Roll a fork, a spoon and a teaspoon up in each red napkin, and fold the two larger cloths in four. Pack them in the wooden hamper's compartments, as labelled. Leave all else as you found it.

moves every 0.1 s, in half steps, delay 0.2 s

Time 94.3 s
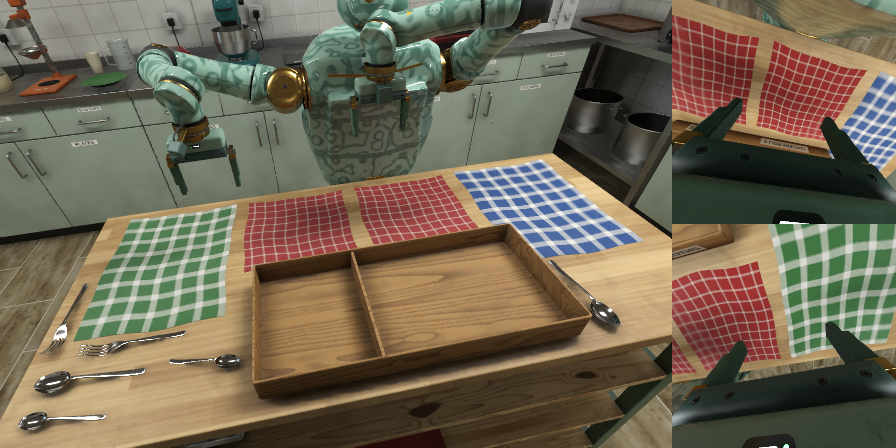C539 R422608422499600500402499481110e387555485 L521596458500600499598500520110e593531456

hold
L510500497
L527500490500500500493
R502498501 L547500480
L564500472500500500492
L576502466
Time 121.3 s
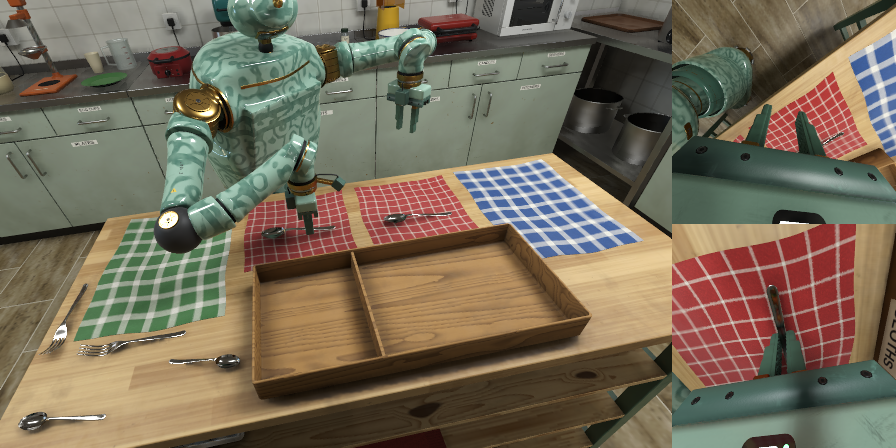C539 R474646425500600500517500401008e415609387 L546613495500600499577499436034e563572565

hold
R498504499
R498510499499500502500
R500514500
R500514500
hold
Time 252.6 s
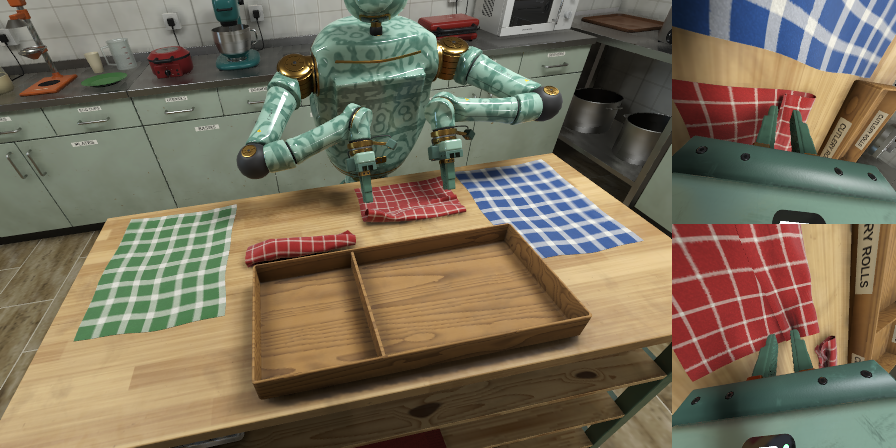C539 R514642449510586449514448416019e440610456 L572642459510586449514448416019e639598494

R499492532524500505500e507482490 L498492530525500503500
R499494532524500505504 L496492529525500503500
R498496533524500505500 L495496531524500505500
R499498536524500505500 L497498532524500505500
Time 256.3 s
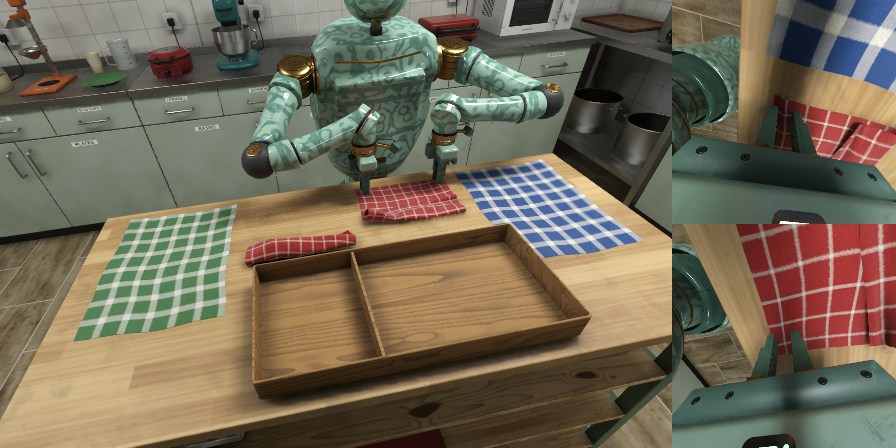C539 R513650472500600500517500401014e444610455 L569650481500600500516500401014e640598496

R501504496 L501504496
R501504496500500500497 L501504496500500500496
R500504493 L502504494
R500504493500500500495 L502504494502500501495
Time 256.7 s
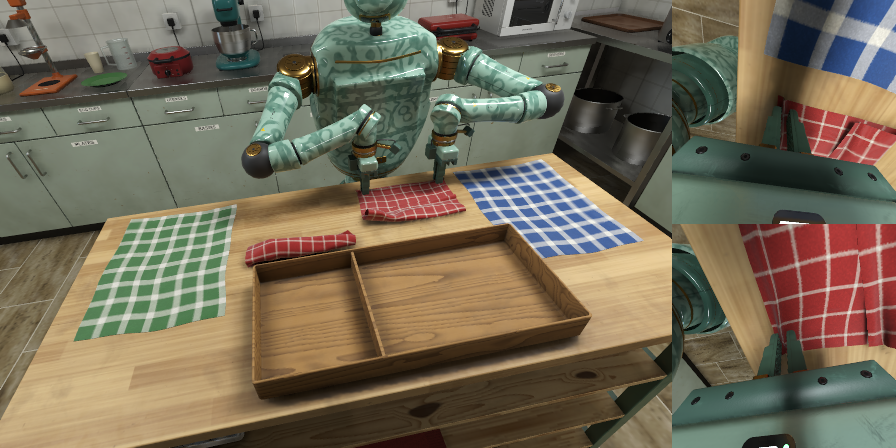C539 R513650472500600500516500401004e444609455 L570650481501600500516500401003e640598495

R500504493 L502504494
R502504494 L502504494
R501504496
R501504496 L502504497
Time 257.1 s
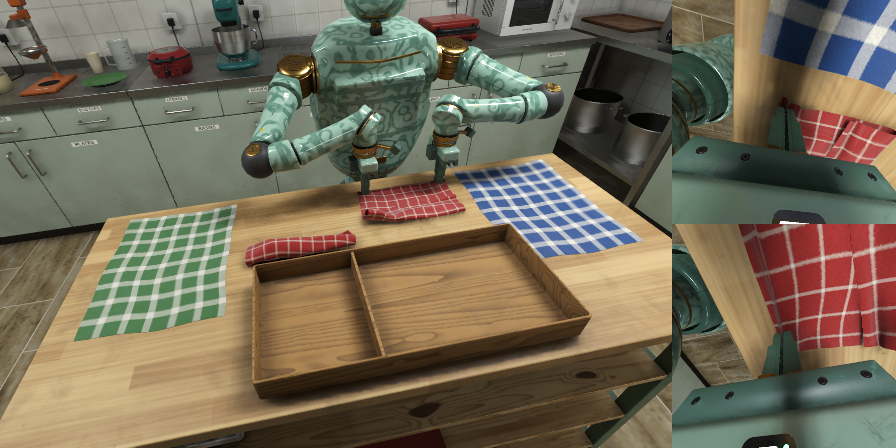C539 R513650470500600500517500401002e444609455 L570650480500600501517501401002e640598496

hold
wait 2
L501502498
R500498497 L501496496
R499488494503500500500 L501490496
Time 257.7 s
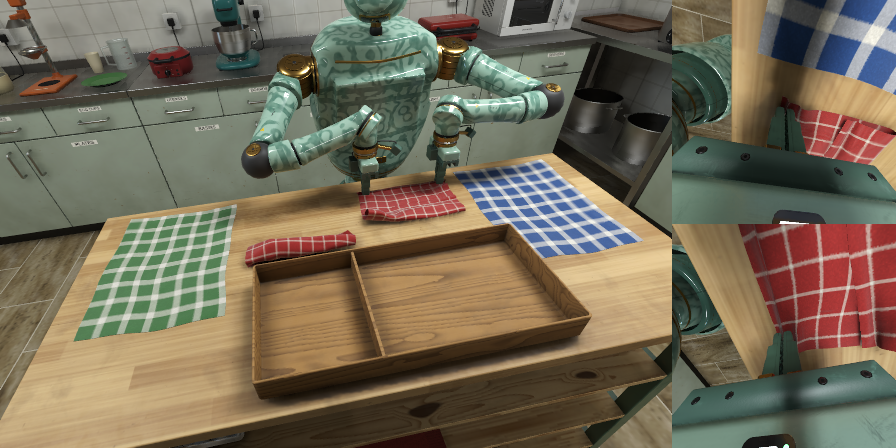C539 R513650470500600500517500401002e444609455 L570650479500600501517501401002e640598496

R499476492 L500480493503500500500
R500468490503500500500 L501470491
R501464488504500501500 L501464488504498501500
R501462486506500502500 L501464486504498501500
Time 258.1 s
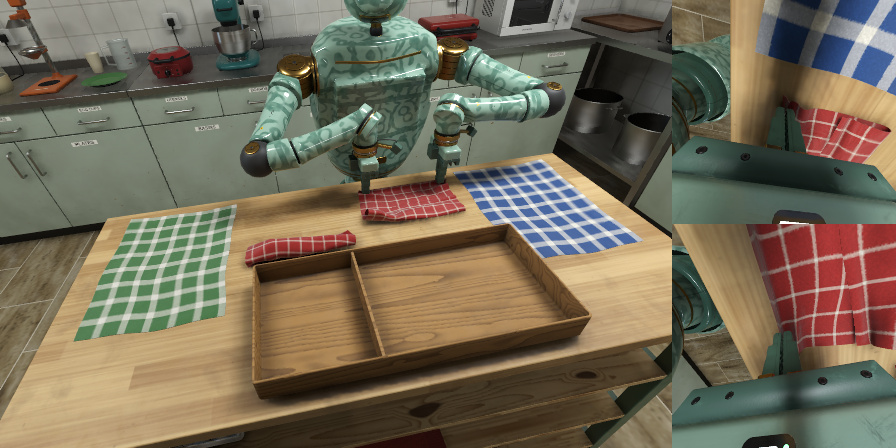C539 R513648469500600502516502401002e443607454 L570648478500600502517502401002e640596495

R500460483506500502500 L501462486504500501500
R500460483506498502500 L500462483507500500500
R501462481504500501500e505476494 L501466481507500500500
R504466478504500501500 L502468480504500501500
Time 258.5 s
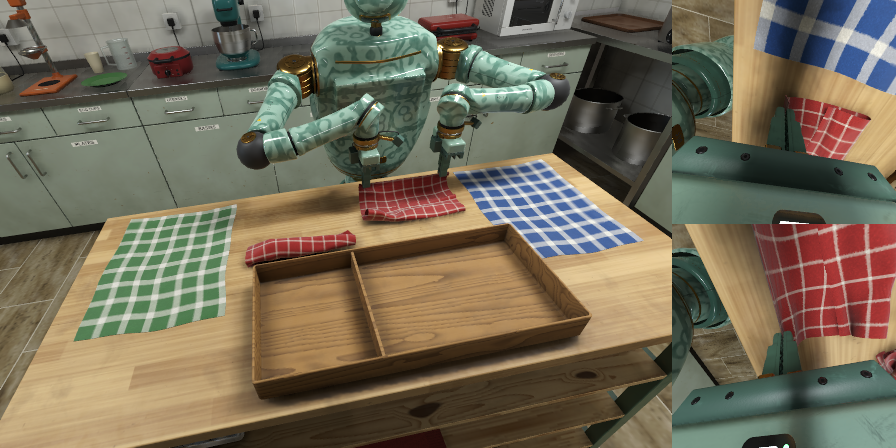C539 R513639465499600506517506402002e444599451 L570640475499600505517505402002e640589493

R502468474506500502500 L502468477504500501500
R503468472506500502500 L503470472506500502500
R503472468504500501500 L502474470506500502500
R505476466504500501500 L503478468504500501500
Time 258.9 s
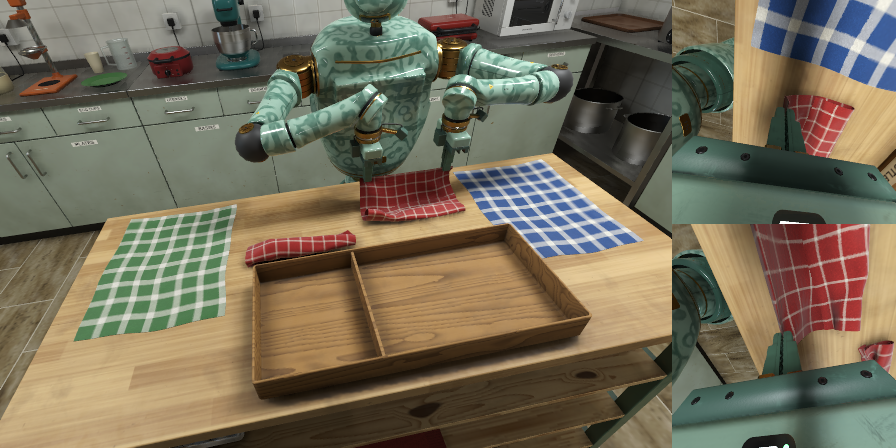C539 R514632460498600510517510402002e444594450 L571632470499600509517509402002e639584491

R503478465504500501500 L505480466504500501500
R504480464504500501500 L505482466504500501500
R505484462504500501500 L504484464504500501500
R506488460504500501500 L505488462504500501500
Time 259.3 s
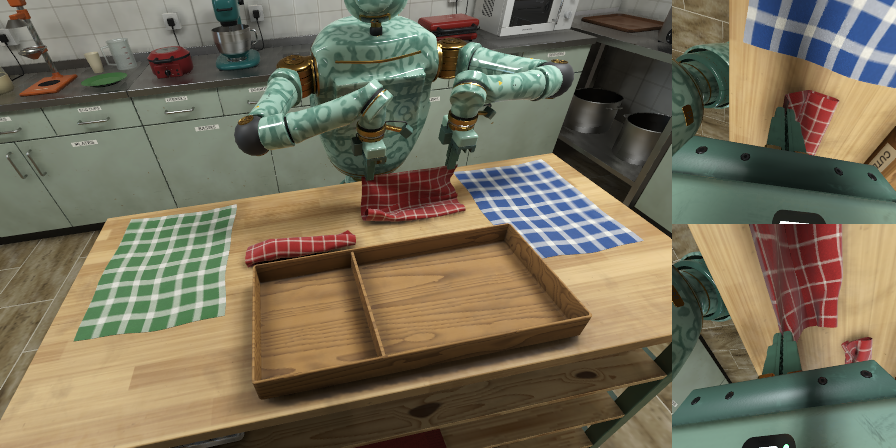C539 R515626453498599514517514402002e446589449 L571627463497599514517514402002e637580489

R506492460504500501500 L505492462504500501500e483504486
R506496460504500501500 L504496464504500501500
R506498460504500501500e515488496 L504500464504500501500
R504500461504500501500 L504502464504500501500
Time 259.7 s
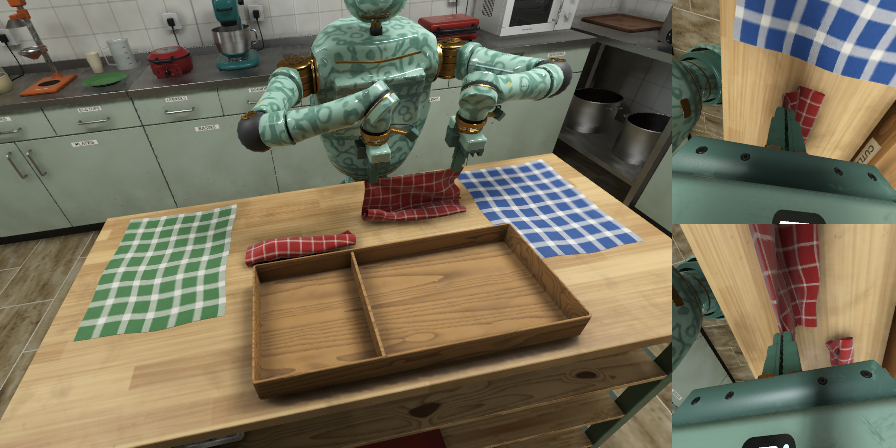C539 R516623444497598518517518403002e449586448 L573624455497598518517518403002e633579486

R504504464504500501500 L505504466504500501500
R505506469504500501500 L503506468504500501500
R503506475 L503504475
R503504482502500501500 L502502484
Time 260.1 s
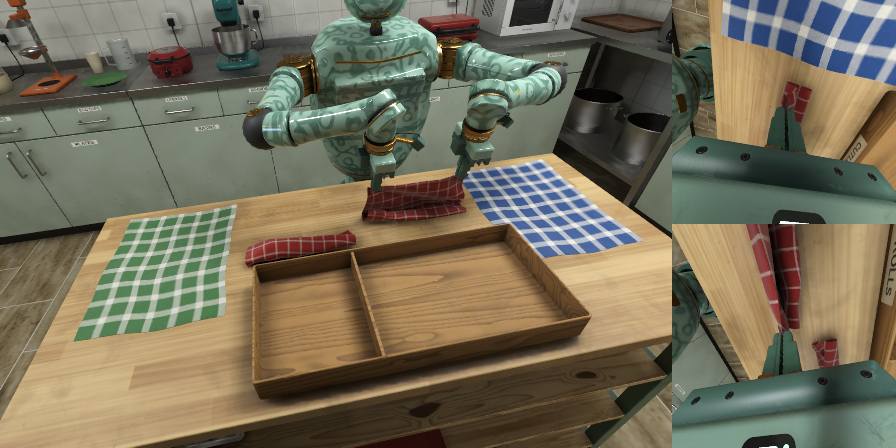C539 R517624435496597522516522404002e453585447 L574625446496597522517522404002e629579483

L500500493500500500500
hold
hold
hold
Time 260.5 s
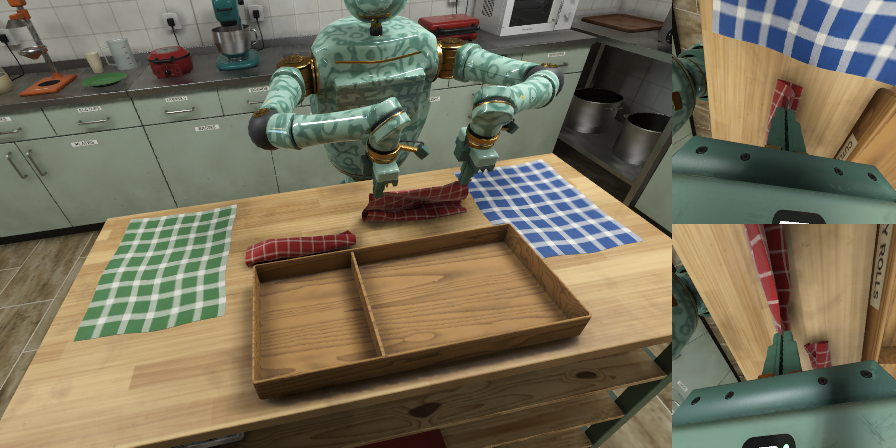C539 R518625431495597524516525404002e455585446 L574626442496597523517524404002e627580481

R501502496 L501502498502500501500
R501506491503500500500 L501508491504500501500
R503512485507500500500 L503512485506500502500
R504516484507500500500 L503514482506500502500
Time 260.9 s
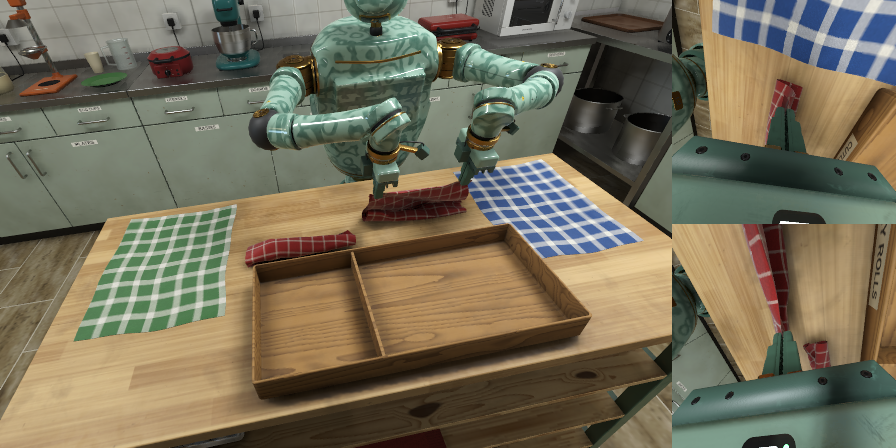C539 R518625430495597524516525404002e455585446 L574626442495597524516525405002e627580481

R506518482509500501500 L504518481507500500500
R504520481509500501500 L502520480509500501500
R503522482509500501500 L504522478509500501500
R503524485509500501500 L504524481509500501500
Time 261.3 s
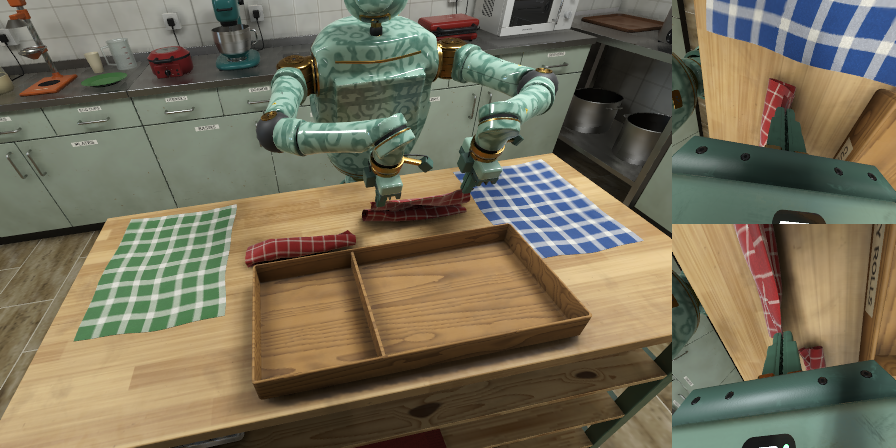C539 R519629426494595531516531406002e460587446 L575630438495595530516531406002e623582479

R503526485509500501500 L504524481509500501500
R502528487509500501500 L503526482508500503500
R501528488508500503500 L503526482509500501500
R501530491509500504500 L502526484510500503500
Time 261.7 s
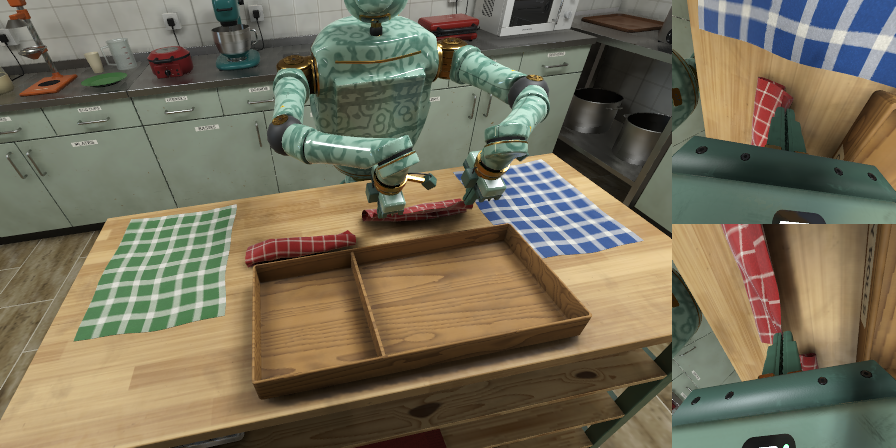C539 R519635422493592538516539409002e465589446 L576636433493593537516538409002e617585476

R502530494509500501500 L502528487509500501500
R502530497507500500500 L503528490509500501500
R500528497506500502500 L501526491507500500500
R501524498506500502500 L500524493506500502500
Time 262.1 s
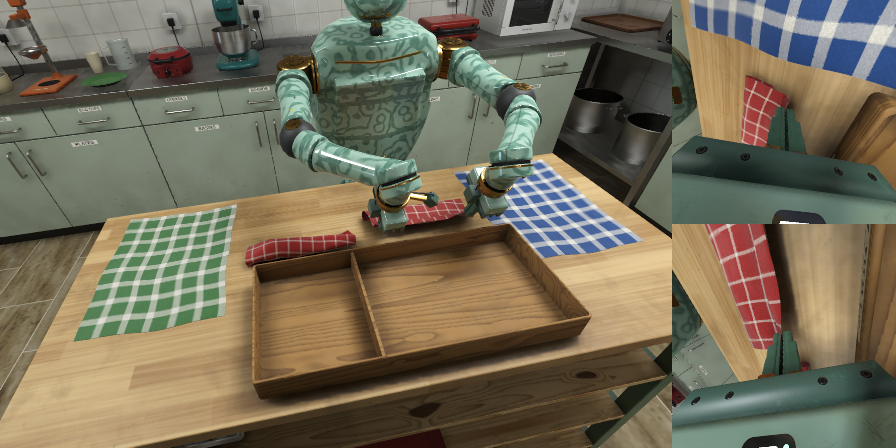C539 R520642420492589545515545412002e472592447 L577642429491589544515545412002e609588473

R500518500504500501500 L501520496504500501500
R500514500504500501500 L501514498503500500500
L500506500
hold
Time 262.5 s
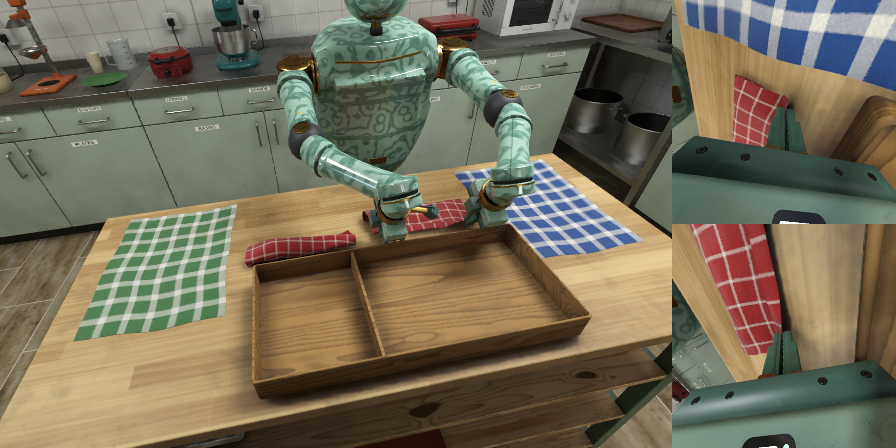C539 R520647420491587548514549414002e477595448 L577647428490587549515550414002e601591471

hold
hold
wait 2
R500498503500500500514 L500498500502500501514
L501496498502502501500
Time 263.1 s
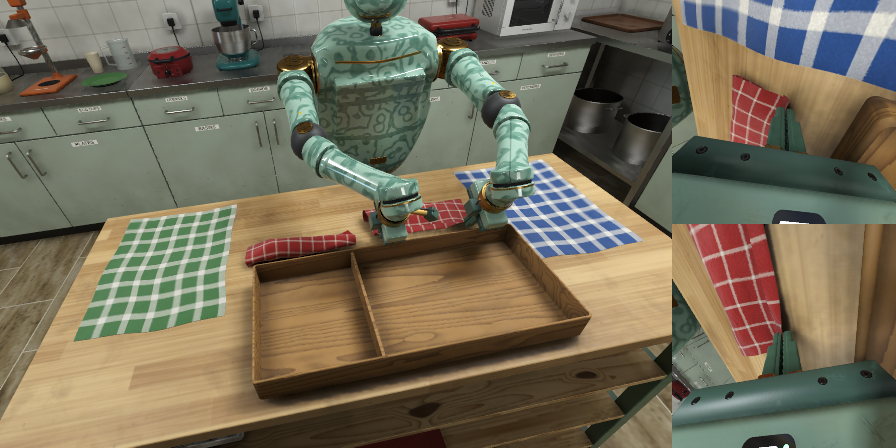C539 R520647420491587549514550415002e478595448 L577648428490587549515550414002e600592471

R500496500 L500494497
R501496498499500502500
R500498500 L500498500
hold
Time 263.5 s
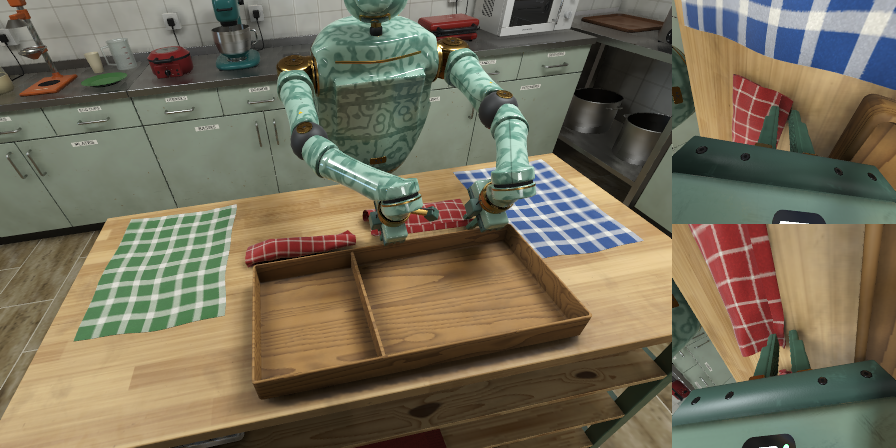C539 R520647420491587549514550415016e478595448 L577647427490586550514550415016e598591471

hold
hold
hold
R503494492497500498500 L502494494496500499500
R503488485494500498506 L502486487491500499508
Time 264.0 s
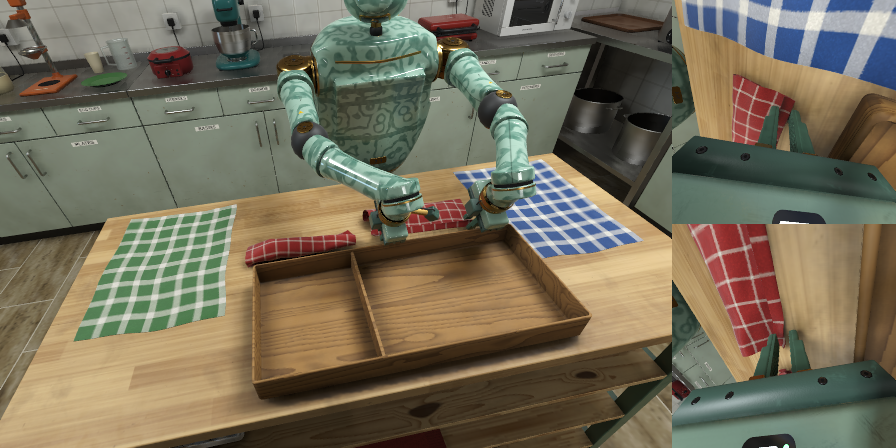C539 R520647420490587549514550414016e479595448 L577647427490586550514550415016e597591471

R504480484490500497500 L501478488485498497500
R505472486484500496518 L497470493481498496518
R506462495479500495500 L494462501478500496500
R505458506478500496511e452494495 L491460509476500495511
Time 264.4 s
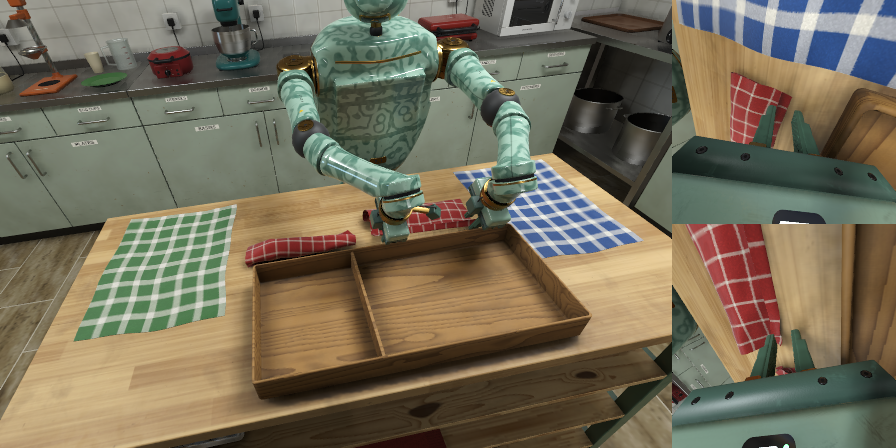C539 R521645417491589545515546412022e479593448 L577644425491589544515545412024e600590471

R507464515478502496500 L487466515478500496500
R509472519479500495511 L480476520481500496511
R512480528481500496500 L474484526482500497500
R515484538484500498512 L469488532484500498511
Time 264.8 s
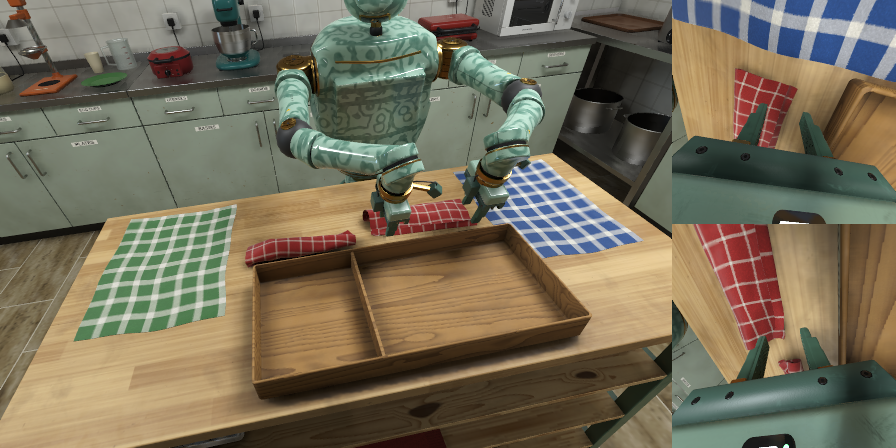C539 R522637417494595529516530406045e469592447 L575637426495596527516528405047e613586475

R517488544485500497500 L466492537487500498500
R516492546485500497508 L465494539487500498508
R514498545485500497500 L469500537487500498500
R512504541487500498506 L473504535487500498505
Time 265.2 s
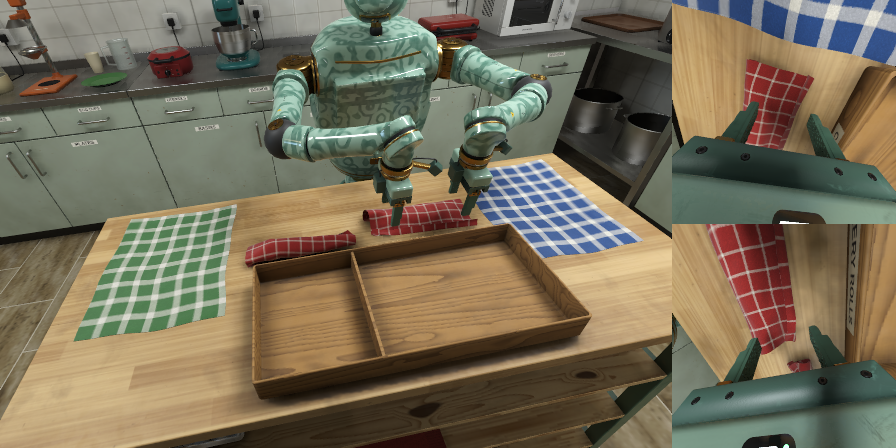C539 R525633425497599515516516403068e462592447 L569634432497599515517515403069e620585477

R510510537490500497500 L477510532490500497500
R508514533490500497503 L477514528491500499503
R506512526491500499500e496518505 L482512522493500500500
R503510520496500499500 L488510516496500499500e500514503
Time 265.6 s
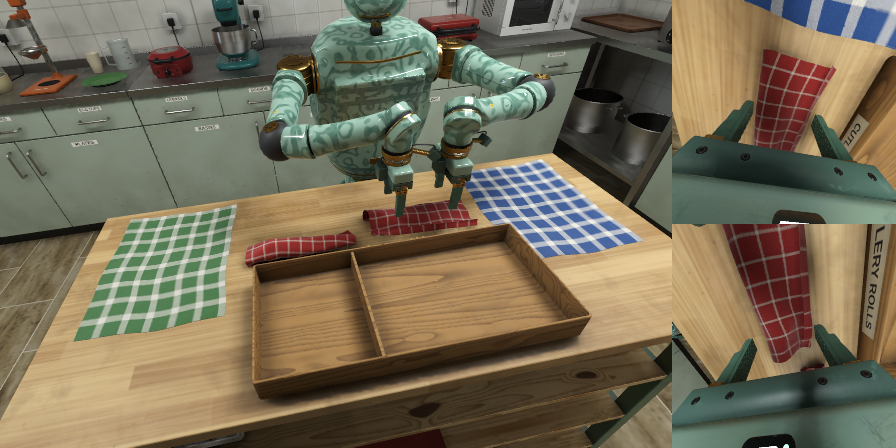C539 R528634434500600505517505402082e459593447 L563635440499600504517504402082e622585479

R502506511 L495506511497500500500
hold
hold
hold
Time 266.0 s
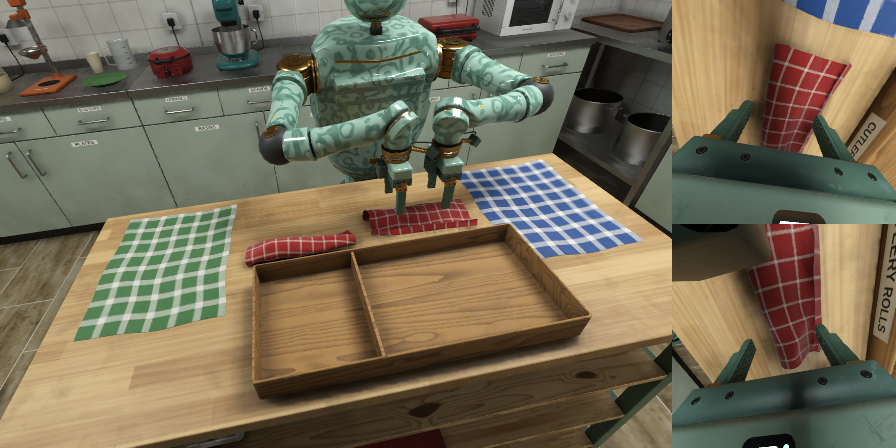C539 R529637438500600500517500401085e459596448 L560638443500600500517500401085e623588479

R500504500 L499504502
R500512500 L499510502
R500518503 L499516502
R500524503498500499496 L497520500500500497496
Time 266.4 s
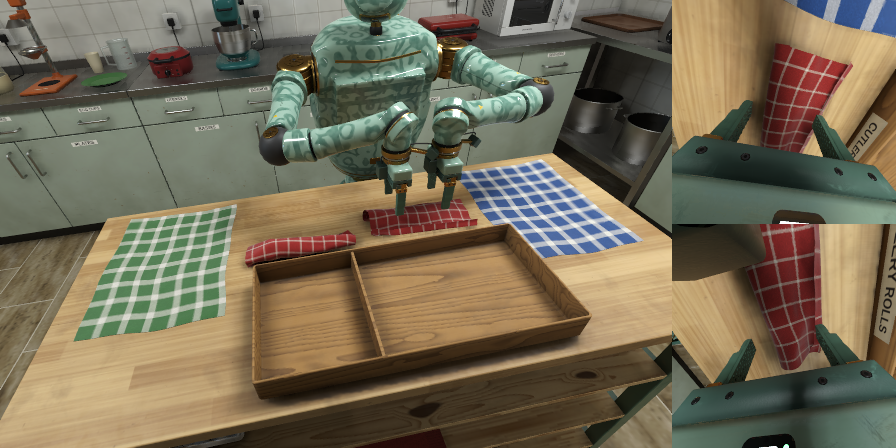C539 R529638438500600500517500401085e459597448 L560638443500600500517500401085e623588480

R502528501 L497526500
R500532500 L499528502500502500500
R500530503499500502500 L499526502
R500526503 L499524502
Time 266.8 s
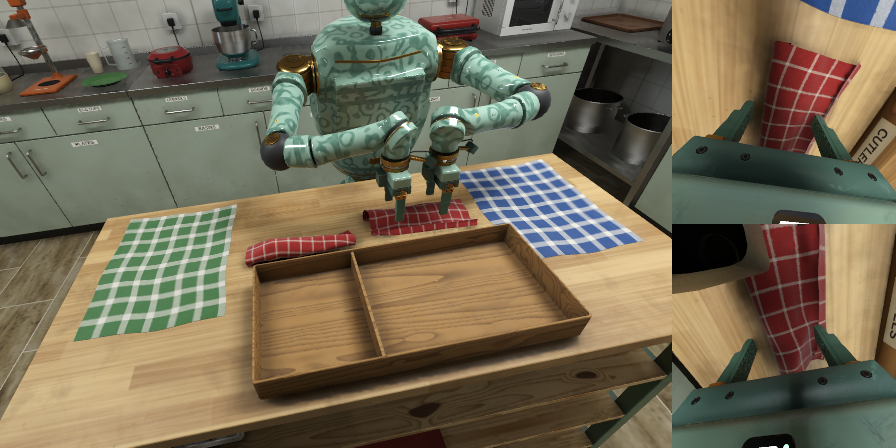C539 R529643438501600500517500401081e459601449 L559644443501600500517500401081e622591479

R500520503 L499518502
R500514500 L499512502
R500506500
hold
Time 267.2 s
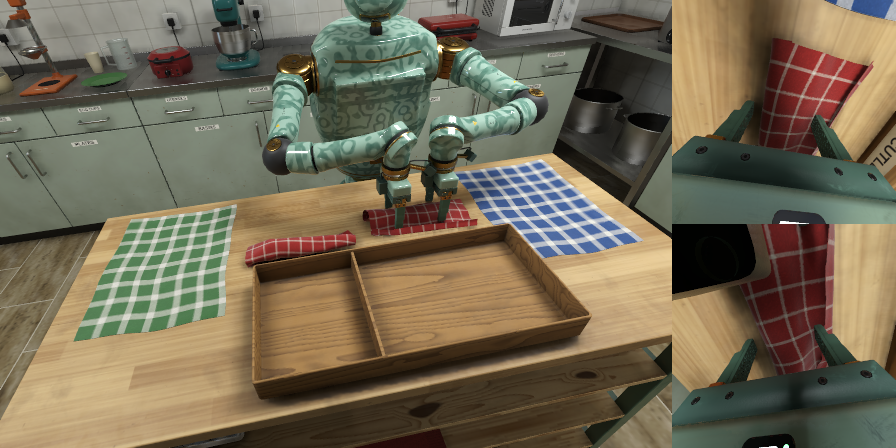C539 R530649438500600499517499401081e459605450 L559648443500600500516500401081e621595480

hold
hold
R499500502500500500497 L500500500500500500497
hold
R500498500500500500497 L499498502500500500497
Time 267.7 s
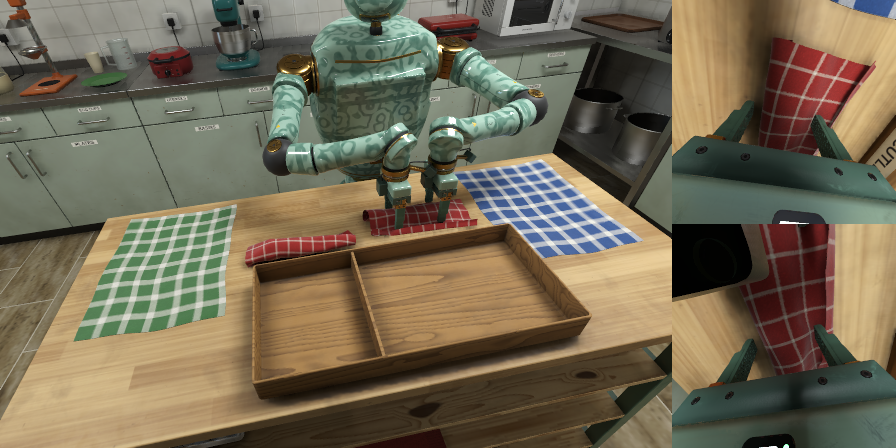C539 R530649438500600499517499401081e459605450 L559649443500600500516500401081e621595480

R500498500
R502498501500500500497 L500500503500500500496
hold
R499500502500500500497 L500498500500500500497
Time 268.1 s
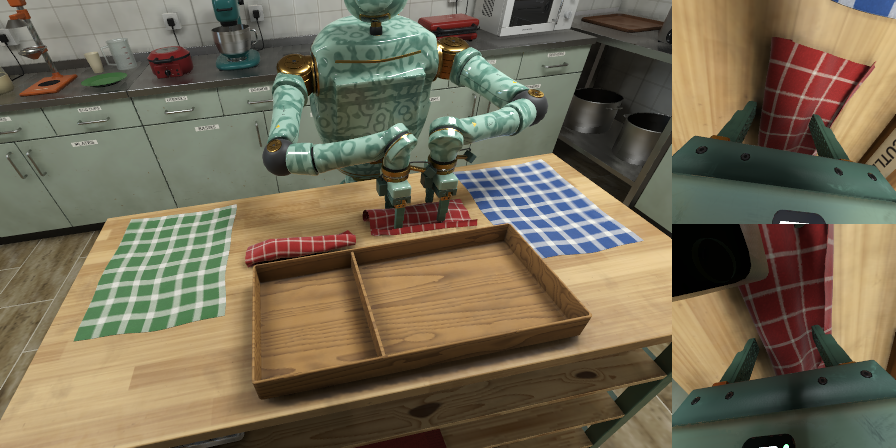C539 R530649438500600499517499401075e459605450 L559649443500600500516500401075e621595480

L500498500
R499498502500500500497 L500498500500500500497
hold
R500500500500500500497
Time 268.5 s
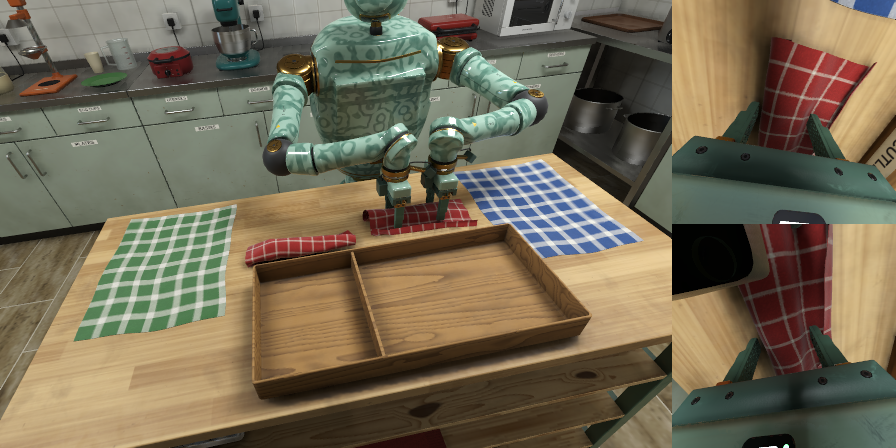C539 R529650438500600500517500401069e459606451 L559649443500600500516500401068e621595480

R500500500 L499500502
R502498501500500500497 L499500502500500500497
R500498503
R499500502500500500497 L499498502500500500497
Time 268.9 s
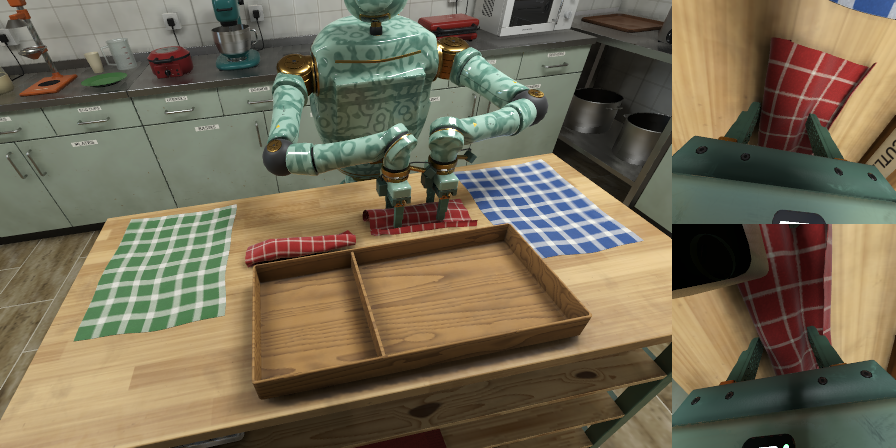C539 R530650438500600500517500401063e459606450 L559649443500600500516500401065e621595480

hold
R500498500500500500497 L500498500500500500497
L502500501
L502500501500500500497
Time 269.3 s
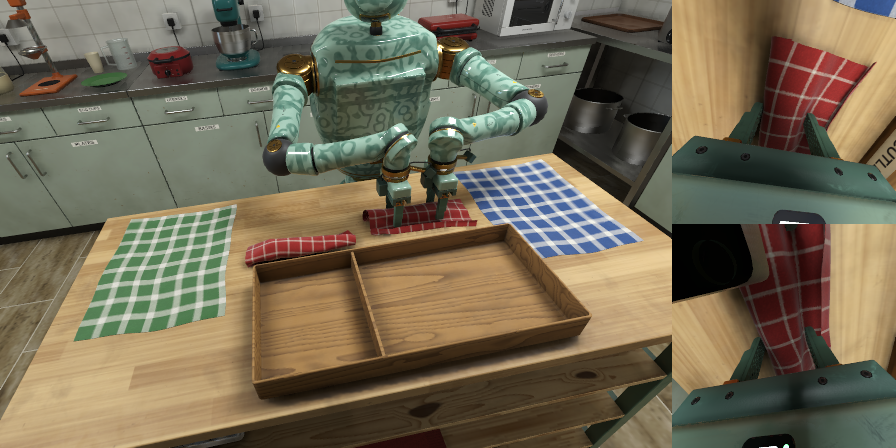C539 R530650438500600500517500401057e459606450 L559649443500600500516500401059e621595480

hold
hold
hold
R499500502500500500497 L499498502498500499497
hold
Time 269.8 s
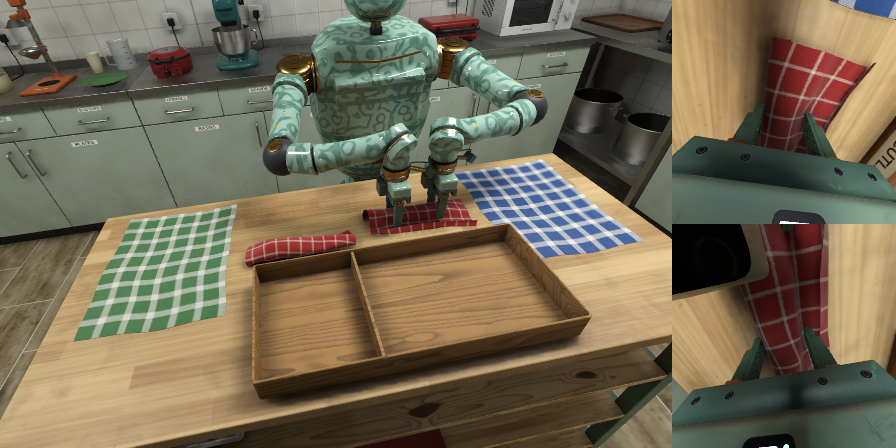C539 R530649438500600500517500401054e459605450 L559649443500600501516500401053e621595480

R499498502500500500497 L500498500500500500497
hold
R500500500500500500497
R500500500 L499500502
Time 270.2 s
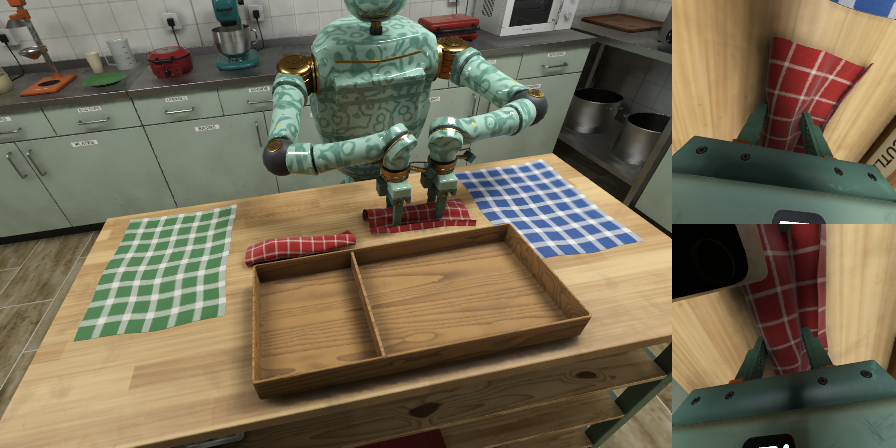C539 R529650438500600500517500401048e459605450 L559649443501600500516500401047e621595480

hold
hold
R500498503500500500497 L500498503500500500497
hold
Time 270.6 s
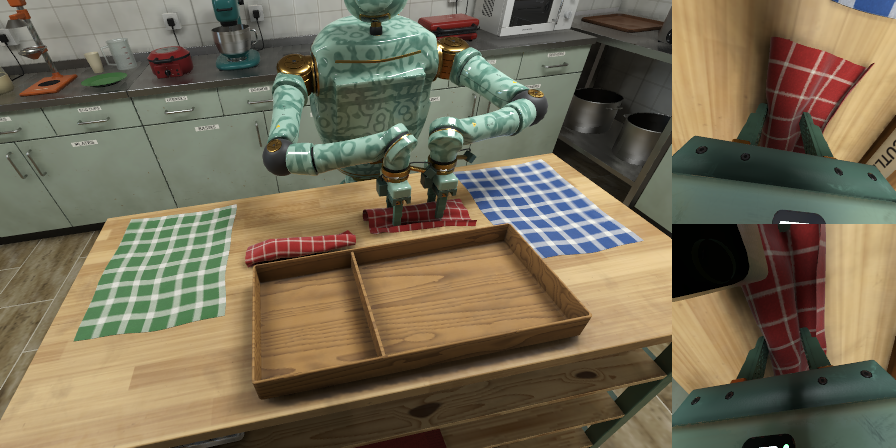C539 R530650438500600500517500401045e459605450 L559649443501600500516500401047e621595480

R500500500500500500497 L500500500500500500497
R500500500 L500500500
L500498500500500500497
hold
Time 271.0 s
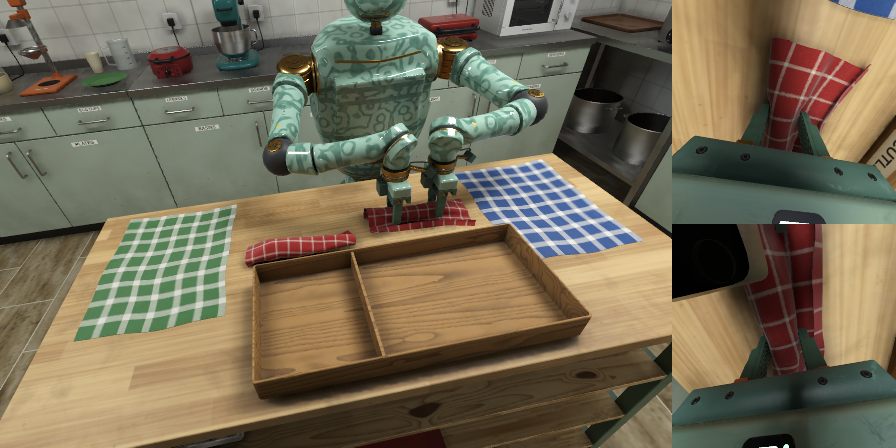C539 R530650438500600500517500401040e459605450 L559649443501600500516500401041e621595480

hold
R500500500498500499497 L499500502500500500497
hold
R499498502500500500497 L499500502500500500497
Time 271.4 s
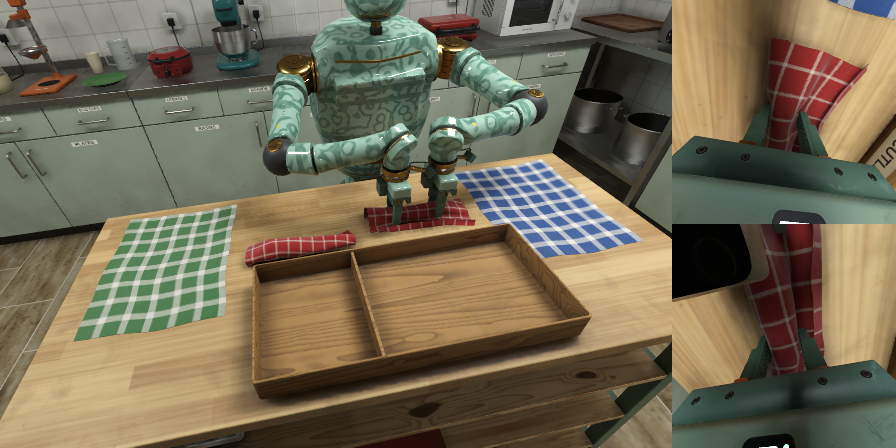C539 R530650438500600500517500401040e459605450 L559649443501600500516500401038e621595480

hold
R500498500500500500497 L502498501500500500497
hold
hold
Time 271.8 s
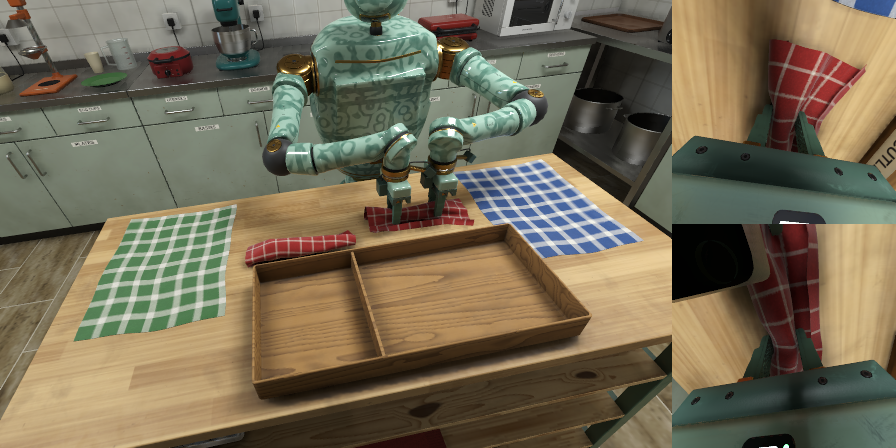C539 R530649438500600500517500401034e459605450 L559649443501600500516500401032e621595480

R499500502500500500497 L499500502500500500497
hold
R499500502500500500497 L500500500500500500497
hold
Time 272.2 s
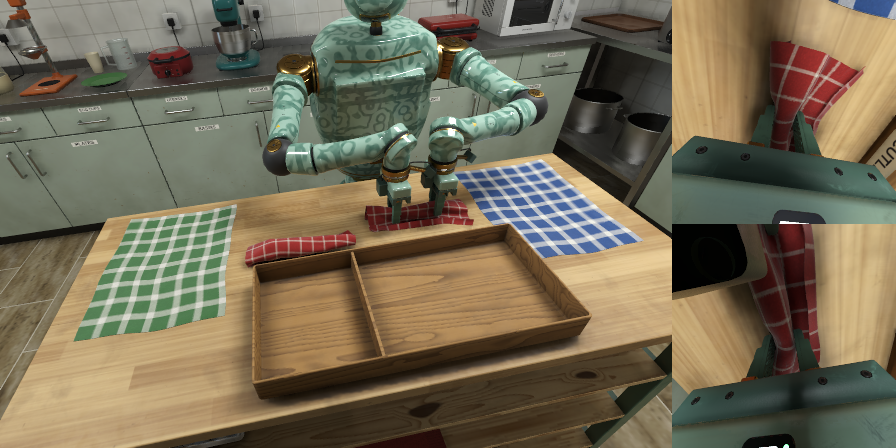C539 R530650438500600500517500401028e459605450 L559649443500600500516500401026e621595480

R500498500499500502497 L500498500500500500497
hold
R500500503
R500500503500500500497 L499500502498500499497
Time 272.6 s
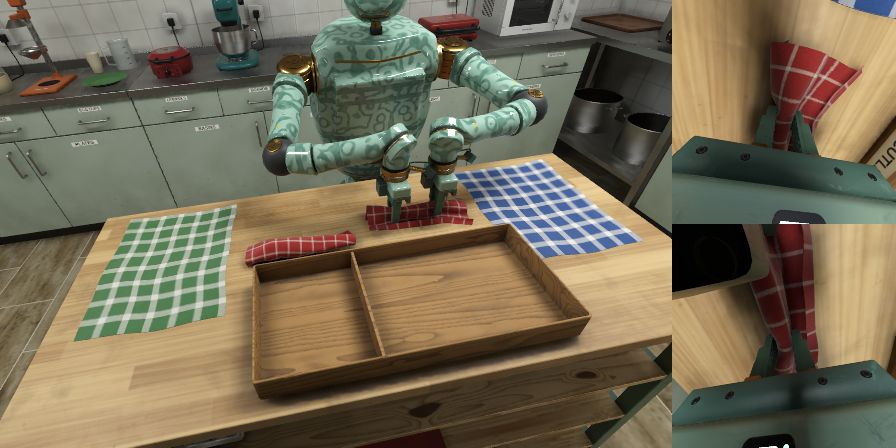C539 R530649438500600500517500401023e459605450 L559649443500600501516500401022e621595480

hold
R499500502500498500497 L502498501500498500497
hold
R499500502500500500497 L500500500
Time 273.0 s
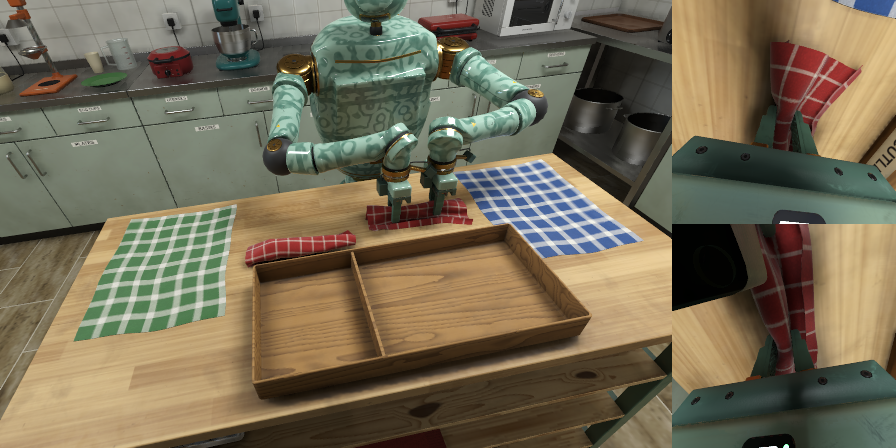C539 R530649438500600500516500401021e459605450 L559649443501600500516500401021e621595480

hold
hold
hold
hold
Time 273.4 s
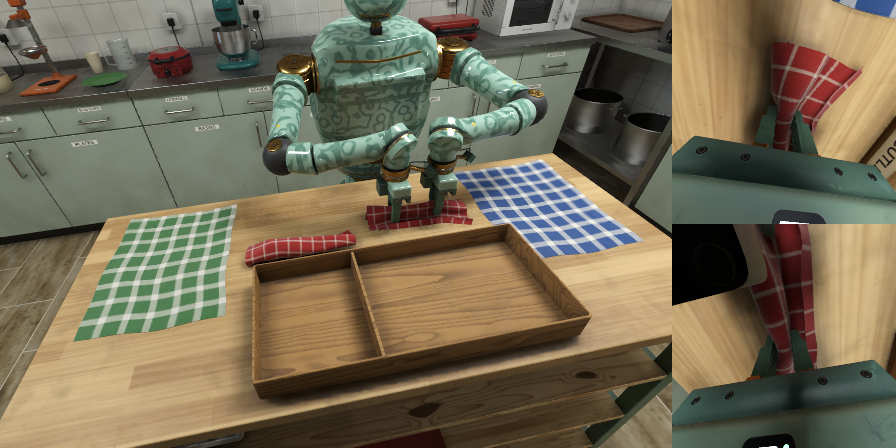C539 R530649438500600500516500401020e459605450 L559649443501600500516500401021e621595480

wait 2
R499494502498498499496e500506500 L501494498497500500496
R499488502 L501488498
R500482503496498499500 L502482501496498499500
R499478504493498500500 L502476504491498499496
R498474506491500499500 L502472504490500497500
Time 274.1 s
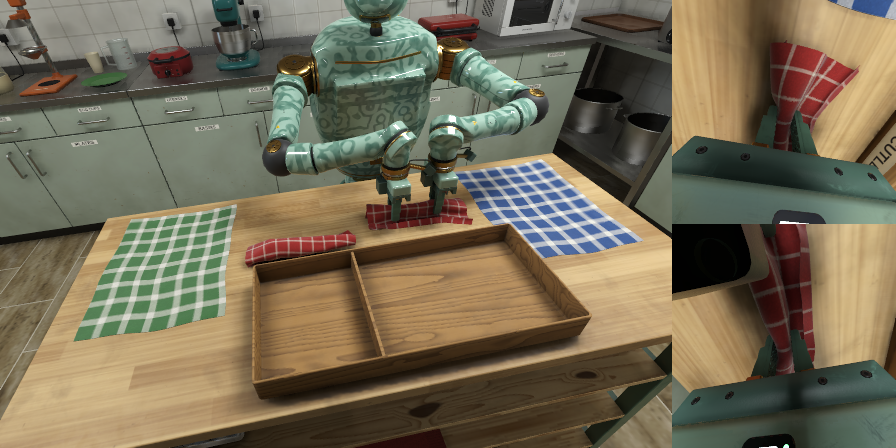C539 R530648438501600498517498401020e459606450 L559648443500600499516499401020e622595480

R499472504490500497496 L499472504488500499496
R498472506490500497500 L498474506488500499500
R499474509487498498500 L500474507487500498497
R499478509487498498500 L499478509487500498500
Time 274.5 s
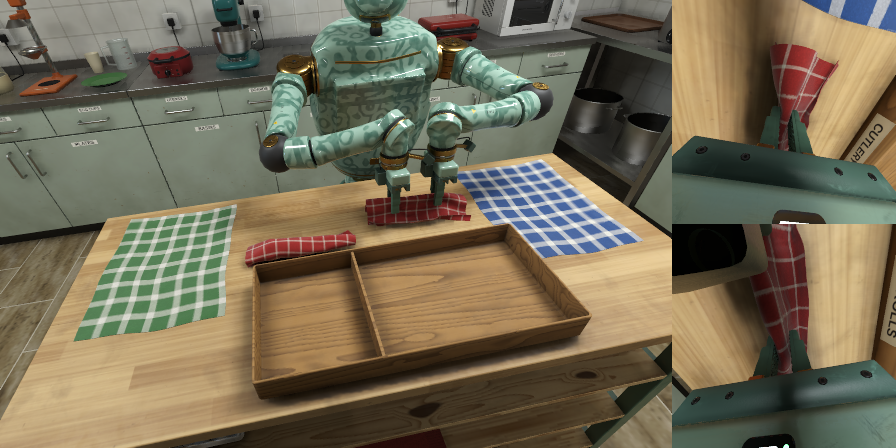C539 R529643439502600491517491402017e458602449 L559642444501600491517491402013e624591480

R499480509488498499500 L499480509488500496497
R497484508491500499500 L498484506490498497500
R497490508494500498500 L499490504
R499494504 L500494503497500500500
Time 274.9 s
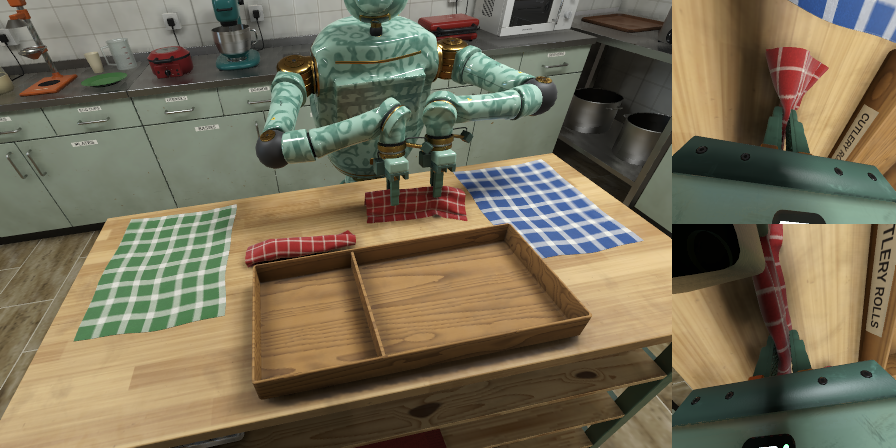C539 R529638440504598482517481403017e456599448 L559637446504598481516481403007e625588481

L500496500
hold
hold
hold
hold
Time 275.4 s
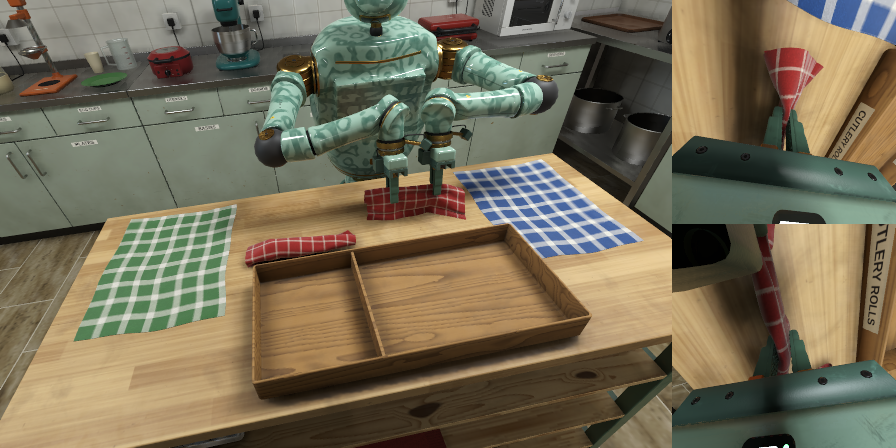C539 R529637441504598480516480403017e456598448 L559637446503598479516479403007e625587481

R500500500497498500500 L501500498498498499500
R500500497494498501500 L501500496494498498500
R502500494491498499500 L501500491491498499500
R501502491490500497500 L502502487490498497500
R503504490487500498500 L502502484487498498500e499514502
